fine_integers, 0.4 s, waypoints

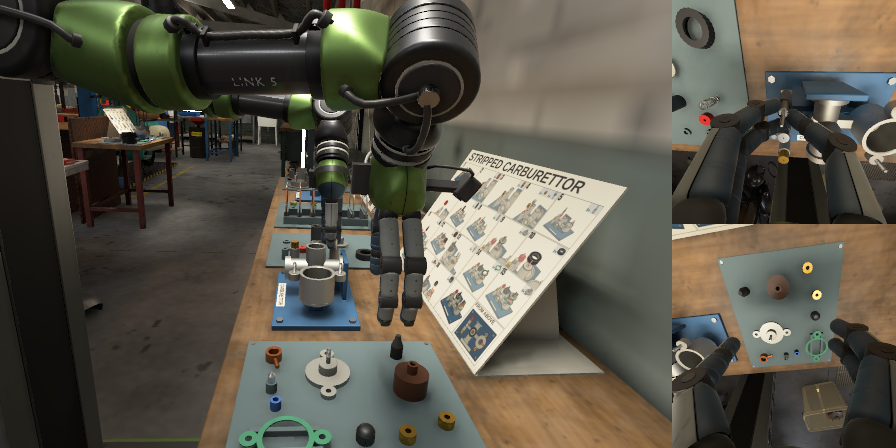R 480 -248 147, 0 0 -100, 0 -100 0, 99, tips 0 -59 145, 12 57 147, -12 57 147. L 440 71 90, 4 7 -100, -7 -99 -7, 1, tips 0 10 146, 12 -11 147, -12 -5 145. Base. Camera 388 -641 331, 8 96 -28, 100 -7 6
48047,-24768,14685,-31415,-27,-54,9910,0,-5870,14543,1151,5750,14666,-1151,5750,14666,44005,7144,9011,-30676,1111,-624,119,0,1032,14570,1152,-1132,14748,-1151,-460,14483,0,0,0

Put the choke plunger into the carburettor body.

48049,-24751,14689,-31425,-27,-45,9925,0,-5897,14538,1151,5762,14604,-1151,5762,14605,44022,7164,8685,-30679,1111,-642,821,0,1409,14505,1151,-1557,14679,-1151,-874,14482,14,13,2
